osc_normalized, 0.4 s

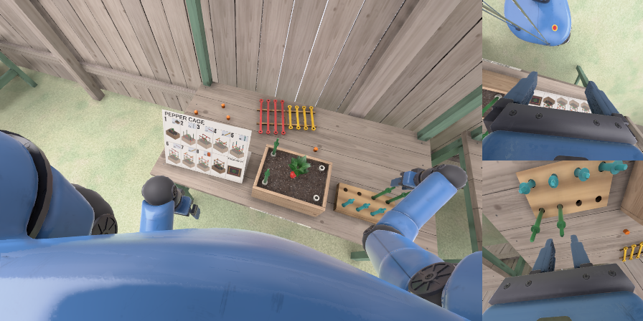R 496 -552 901, 25 -3 -97, 12 99 0, 33. L 212 238 981, 0 0 -100, 0 100 0, 94. Base. Camera 91 12 1699, 43 9 -90, 19 -98 0

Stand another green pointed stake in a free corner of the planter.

[0.000, -0.001, -0.082, 0.000, 0.000, -0.007, 0.31, 0.000, 0.000, 0.000, 0.000, 0.000, 0.000, -1.00, 0.000, 0.000, 0.000]
